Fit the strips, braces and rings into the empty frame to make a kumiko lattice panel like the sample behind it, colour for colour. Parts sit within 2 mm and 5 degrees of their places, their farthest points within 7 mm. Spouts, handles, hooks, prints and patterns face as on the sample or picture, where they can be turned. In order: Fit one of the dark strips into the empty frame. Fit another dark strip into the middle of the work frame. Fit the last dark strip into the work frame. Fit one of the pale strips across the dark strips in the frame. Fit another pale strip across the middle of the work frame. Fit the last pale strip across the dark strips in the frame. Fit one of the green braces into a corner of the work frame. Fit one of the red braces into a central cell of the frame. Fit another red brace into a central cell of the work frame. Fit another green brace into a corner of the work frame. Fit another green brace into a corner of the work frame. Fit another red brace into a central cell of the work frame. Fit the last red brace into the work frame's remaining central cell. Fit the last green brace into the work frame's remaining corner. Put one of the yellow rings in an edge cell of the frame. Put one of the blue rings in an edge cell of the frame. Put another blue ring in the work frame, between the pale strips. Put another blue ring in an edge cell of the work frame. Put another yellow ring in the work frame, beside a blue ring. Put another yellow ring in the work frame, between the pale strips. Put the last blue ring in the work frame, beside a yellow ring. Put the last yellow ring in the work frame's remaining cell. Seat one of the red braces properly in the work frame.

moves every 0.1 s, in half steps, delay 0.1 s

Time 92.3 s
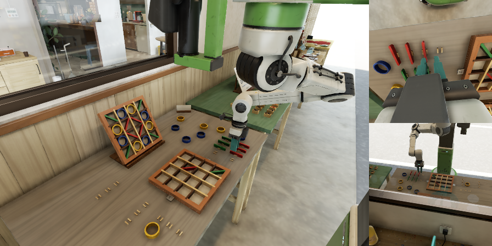C531 R567652449500600500444500417020e639562421

R507514504
hold
hold
R500500500
hold
R500502500
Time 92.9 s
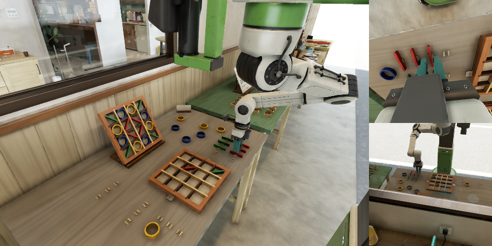C531 R569654450500600500441500419020e639563421

R500510500
R499518499
R499520499
R500518500
R500518500
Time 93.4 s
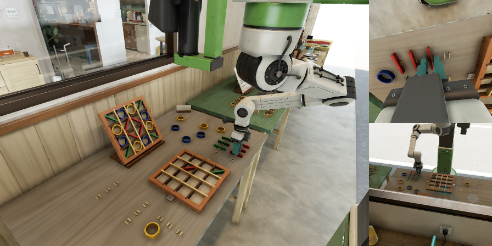C531 R569658450500600500441500419020e638565421

R500516500
R500510500
hold
hold
R500498500500500500480
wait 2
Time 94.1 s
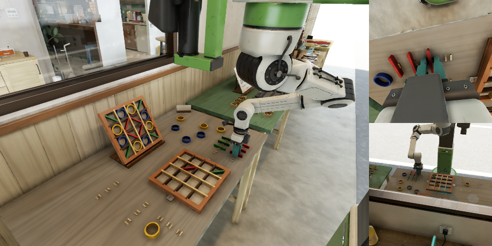C531 R569661450500600500441500419020e638566421

R500500500
hold
hold
hold
hold
R500474500e506490494
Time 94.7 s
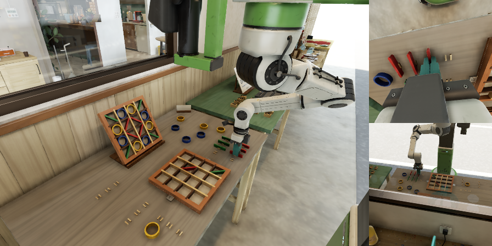C531 R569661450500600500441500419006e638566421

R497450497
R484448485501492499500
R465460470501482499500
R445470453500476497500
R432478441500474497500e467530549
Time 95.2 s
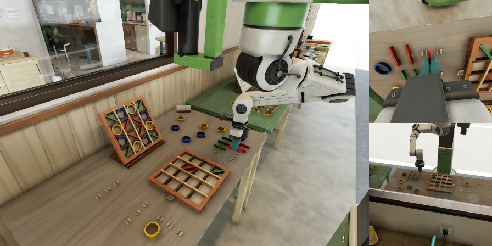C531 R562649444501600501450501413006e637563426

R423486433500472497500e455548556
R423492433499470499500e443556559
R423498433497470497500e428568561
R423500433498472496500e417576559
R423500433500472497500e402580553
